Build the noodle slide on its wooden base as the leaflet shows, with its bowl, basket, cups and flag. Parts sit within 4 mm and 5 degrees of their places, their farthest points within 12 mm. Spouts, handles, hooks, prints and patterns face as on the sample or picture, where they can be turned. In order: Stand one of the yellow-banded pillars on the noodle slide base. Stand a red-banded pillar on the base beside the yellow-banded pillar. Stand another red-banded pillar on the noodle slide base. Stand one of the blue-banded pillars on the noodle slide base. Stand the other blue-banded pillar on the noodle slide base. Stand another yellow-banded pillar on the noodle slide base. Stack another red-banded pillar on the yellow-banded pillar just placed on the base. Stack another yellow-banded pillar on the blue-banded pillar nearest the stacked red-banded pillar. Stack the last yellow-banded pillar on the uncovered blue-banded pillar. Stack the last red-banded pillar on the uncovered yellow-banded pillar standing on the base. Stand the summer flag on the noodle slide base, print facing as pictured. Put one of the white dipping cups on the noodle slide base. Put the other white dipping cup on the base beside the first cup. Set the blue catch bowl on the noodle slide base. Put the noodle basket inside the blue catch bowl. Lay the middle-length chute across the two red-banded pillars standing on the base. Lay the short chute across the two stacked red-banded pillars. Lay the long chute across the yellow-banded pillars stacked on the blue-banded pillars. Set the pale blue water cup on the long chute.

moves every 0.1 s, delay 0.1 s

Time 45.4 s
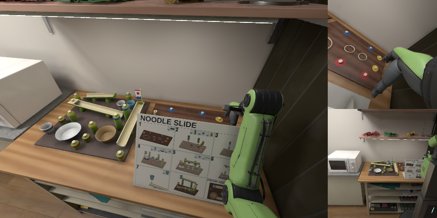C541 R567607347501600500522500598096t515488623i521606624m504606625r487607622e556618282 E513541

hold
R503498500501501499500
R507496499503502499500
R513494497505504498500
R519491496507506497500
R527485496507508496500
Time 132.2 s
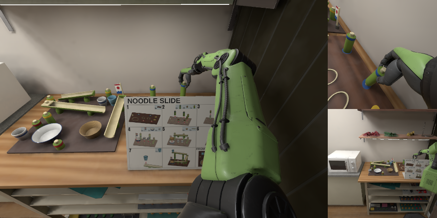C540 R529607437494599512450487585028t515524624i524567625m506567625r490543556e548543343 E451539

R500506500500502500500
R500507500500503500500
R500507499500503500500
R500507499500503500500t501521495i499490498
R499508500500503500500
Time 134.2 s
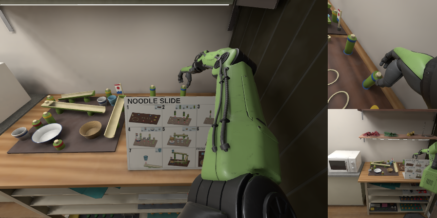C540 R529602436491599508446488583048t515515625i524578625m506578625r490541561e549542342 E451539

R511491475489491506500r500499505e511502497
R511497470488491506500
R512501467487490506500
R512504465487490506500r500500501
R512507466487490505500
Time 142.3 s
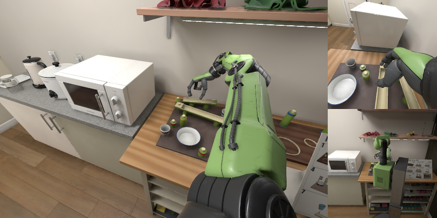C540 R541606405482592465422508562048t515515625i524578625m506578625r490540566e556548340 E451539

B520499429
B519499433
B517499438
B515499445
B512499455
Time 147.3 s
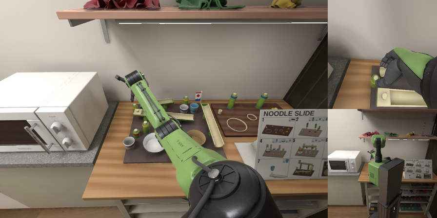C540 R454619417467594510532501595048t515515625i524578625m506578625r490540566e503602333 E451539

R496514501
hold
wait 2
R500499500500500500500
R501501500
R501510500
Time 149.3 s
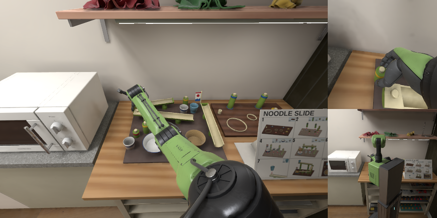C540 R453636418467594510529500596048t515515625i524578625m506578625r490540566e504607330 E451539

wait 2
Rt500509500i500492500m500491500
Rt500512500i500488500m500488500
Rt500512500i500488500m500488500
Rt500502500i500499500m500499500
Rt501509498i499498499m500497498r500500498
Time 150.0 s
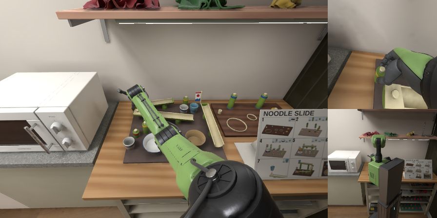C540 R453635418467594510529500596031t515523625i524569626m506569626r490540566e504607330 E451539

Rt502517495i499495498m500494497r500500497
Rt502520494i499491497m500491496
Rt501517495m499490497r500500497
Rt501518495i499489498m499488497r500500497
hold
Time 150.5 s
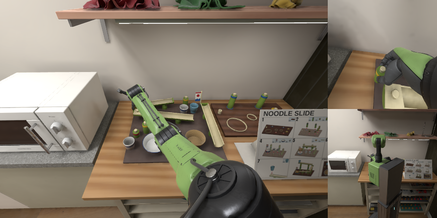C540 R453636418467594510529500596029t515526624i524569625m506569625r490540562e504607330 E451539

Rt501519495r500500497
hold
Rr500501497
hold
R500496499
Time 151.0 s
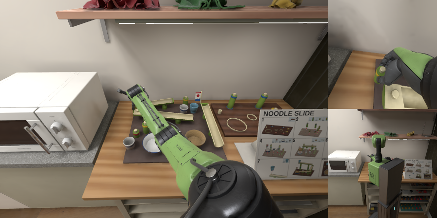C540 R453635418467594510529500596028t515525624i524568625m506568626r490541558e504607330 E451539

R500488499m500490496r500501498
R500479501501501500500
R501473501501502501500
R507467500501504502500
R518462498501508502500
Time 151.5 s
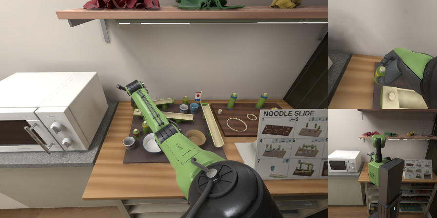C540 R453626418466593512531500595028t515525624i524568625m506568625r490542556e504604332 E451539

R530465495502513503500
R539475490504516504500
R543488488507516504500
R543499488511513504500
R538505490514509504500
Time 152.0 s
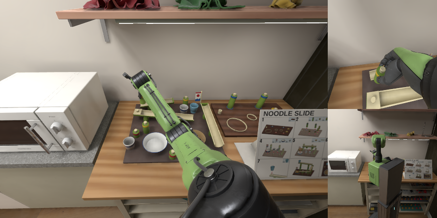C540 R472612415465589529555494584028t515525624i524568625m506568625r490542556e523609331 E451539

R533508492516503504500
R527510494517497504500
R522510495516492503500
R517509495514489502500
R514508496511486502500
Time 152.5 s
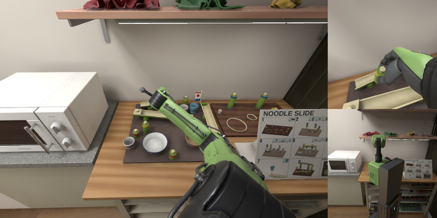C540 R487616412459575552555475580028t515525624i524568625m506568625r490542556e550610325 E451539

R512508498508484501500
R511507500505482499500
R511507501502482498500
R510507502499482497500
R510507503497483496500
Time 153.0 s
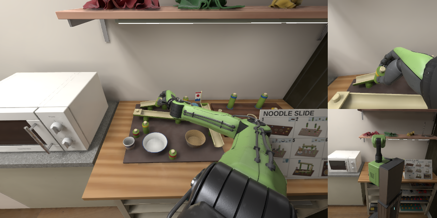C540 R493619412443568547530464589028t515525624i524568625m506568625r490542556e573589325 E451539

R511506505495484495500
R512505506493484494500
R513505506492485494500
R514504506492486494500
R517502507492487494500
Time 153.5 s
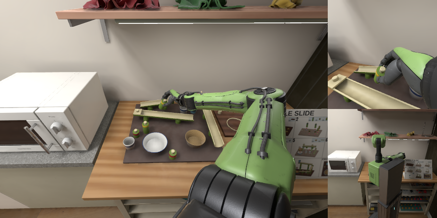C540 R500624414440578518495474596028t515525624i524568625m506568625r490542556e573560332 E451539

R519499507493487494500
R520496506493488494500
R522492504494488495500
R524488501496487497500
R526486498497487498500
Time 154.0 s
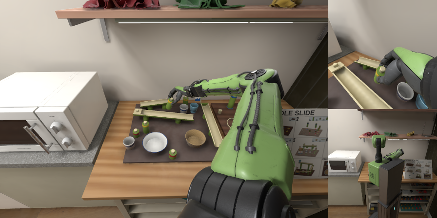C540 R511622416446584496472487595028t515525624i524568625m506568625r490542556e568553335 E451539

R527485494497487499500
R527485490497486500500
R527485486498485501500t500519494r499501500
R528485482499484501500
R529485479499484502500
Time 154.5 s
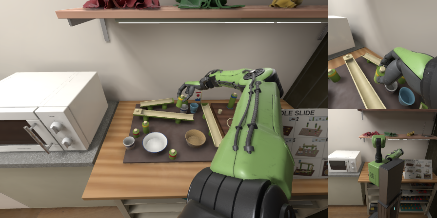C540 R527614411451584477446491583028t514525624i524568625m506568625r490543556e568553335 E451539

R529485475499483502500
R530485472499482501500
R529487471499482501500
R526489470499483501500
R521491473499485501500
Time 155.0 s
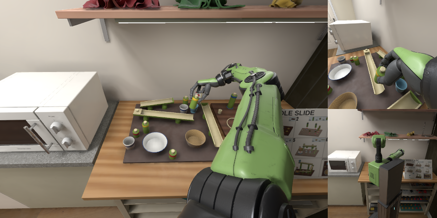C540 R544606397459582461422490562028t514525624i524567625m506568625r489543556e569555335 E451539

R514494478499487501500
R507497485500491501500t503520495
R502499493500496500500
hold
hold
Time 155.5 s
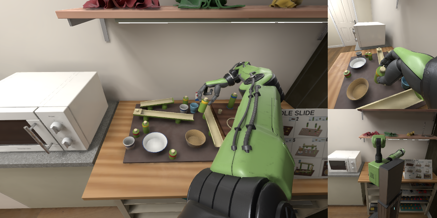C540 R550604389464582455413489549028t514525624i524567625m506568625r489543556e569556335 E451539

B500500501
B499500506
B497500515
B494500526
R498499500 B491500536
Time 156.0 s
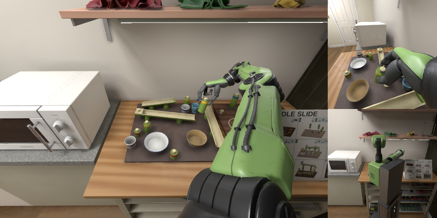C540 R550604389465582454413489549028t514525624i524567625m506568625r489543556e569556335 E451539

B488500544
B486499550
B484499557
R499500499 B483499563
B482499568
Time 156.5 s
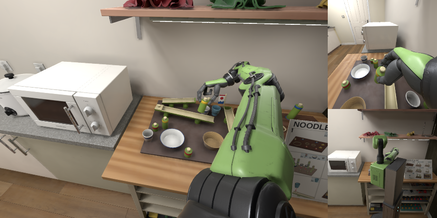C540 R550604389465582454413490549028t514525624i524567625m506568625r489543556e567556336 E451539

B482499571
R499499500 B481499574
B481499574
B482499572
B483499569
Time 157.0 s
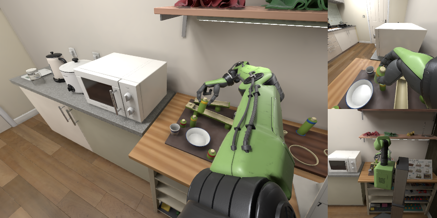C540 R549604389465582454413490549028t514525624i524567625m506568625r489543556e567556336 E451539

B484499565
B485499559
B487499552
R501500499 B489499544
B492499535
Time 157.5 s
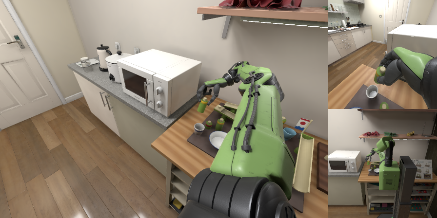C540 R549604389465582454413490549028t514525624i524567625m506568625r489543556e569556335 E451539

B495499525
R501500500 B497499516
R502500499 B498500507
R501499499 B493499501
B484500497
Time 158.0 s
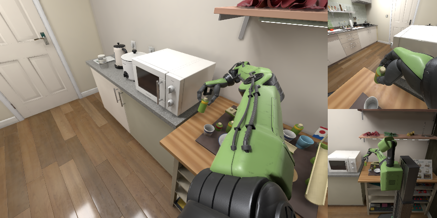C540 R550604389465582454413490549028t514525624i524567625m506568625r489543556e569556334 E451539

B474500491
B465500485
B457501481
B449502478
R502500499 B443502478
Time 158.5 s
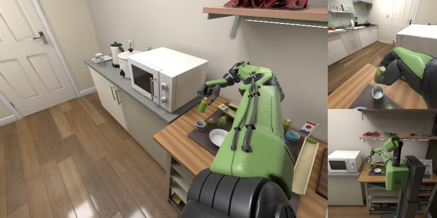C540 R550604389465582454413490549028t514525624i524567625m506568625r489543556e570556334 E451539

R502499498 B439502479
B436503478
B433503479
Rt503519495i498490497 B432503482
R499499499 B432503483
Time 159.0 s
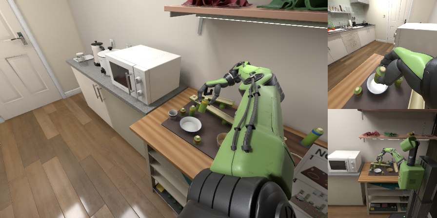C540 R550604389465582454413490549028t514525624i524567625m506568625r489543556e573556332 E451539

B434503484
B438502487
R499500500 B444502490
B449502490
B456502492
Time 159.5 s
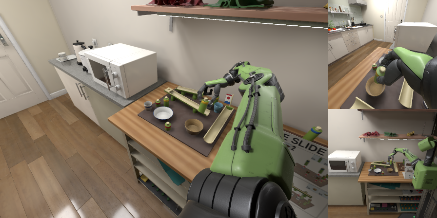C540 R550604389464582455413489549028t515525624i523567625m506568625r489543556e571556333 E451539

B464502495
B474501497
B483501499
B492501500
B500501495
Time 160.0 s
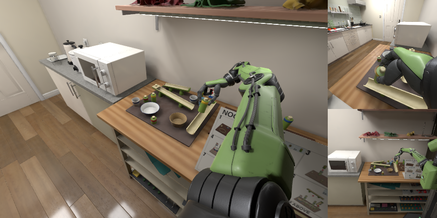C540 R550604389464582455413489549028t515525624i523567625m506568625r489543556e569556335 E451539

B504501483
B507501468
R502500499t501520495 B509501455
B512501444
R501500499 B514500435
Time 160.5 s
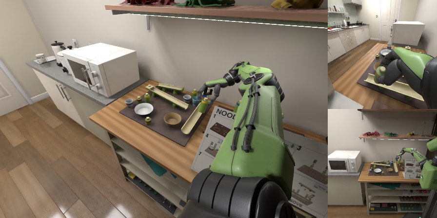C540 R550604389465582455413490549028t515525624i523567625m506568625r489543556e571556334 E451539

R500499500 B515500428
B516500423
R501499499 B517500421
B517500419
B517500420
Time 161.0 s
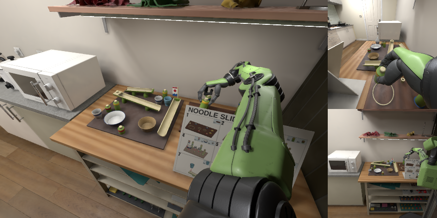C540 R551604389465582455413490549028t515524624i523567625m506568625r489543556e569556335 E451539

B516500424
B515500431
B513500440
B510500451
R499500500 B507500464
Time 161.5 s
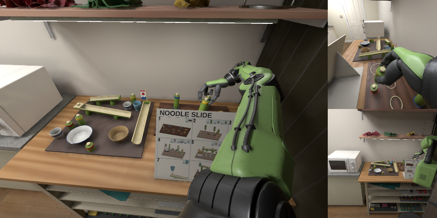C540 R551604389464582455413489549028t515524624i523567625m506568625r489543556e571556334 E451539

R499500499 B505500479
R498499500
R497499500
hold
hold
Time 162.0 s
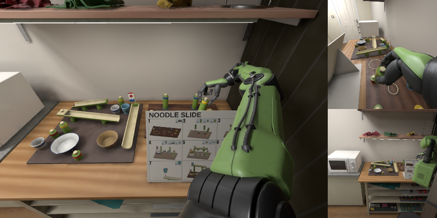C540 R550604389465582454413490549028t515524624i523567625m506568625r489543556e569556335 E451539

hold
hold
hold
hold
hold
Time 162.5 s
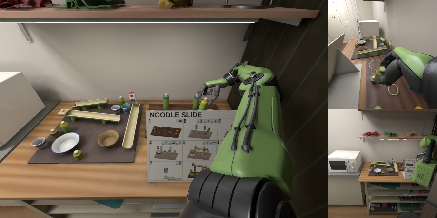C540 R550604389465582454413490549028t515524624i523567625m506568625r489543556e569556335 E451539

R501500506500505499500
R503501513501510499500
R506501518501514498500
R508501522501517497500
R509501524501518496500
